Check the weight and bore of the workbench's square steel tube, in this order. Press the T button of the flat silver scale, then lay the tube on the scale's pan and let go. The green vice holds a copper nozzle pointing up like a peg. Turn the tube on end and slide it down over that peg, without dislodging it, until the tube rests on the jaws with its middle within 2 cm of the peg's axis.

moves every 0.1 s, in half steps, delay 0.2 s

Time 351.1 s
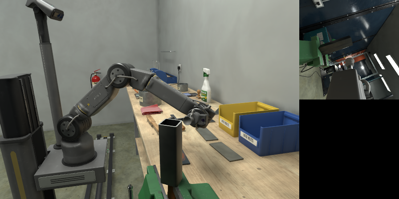C514 R526550379456477413510403521040e472524447

done
